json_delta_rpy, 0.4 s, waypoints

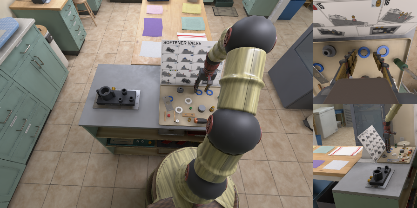R 520 -316 45, -1 0 -100, -36 -93 0, 57. Camera 42 165 862, 49 -17 -86, -32 -95 0

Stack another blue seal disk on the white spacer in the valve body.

{"arm": {"position": {"x": 2.4, "y": 2.1, "z": -21.1}}}
